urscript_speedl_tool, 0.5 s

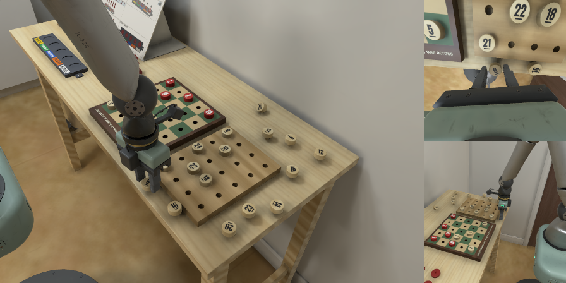R -121 556 471, 0 100 0, 76 0 -65, 37. Camera 588, 2 68 74, 100 -4 0

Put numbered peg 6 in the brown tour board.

speedl(in_tool([0.001, -0.001, 0.005, 0.00, 0.00, 0.00]), a=5)
rq_move(255)
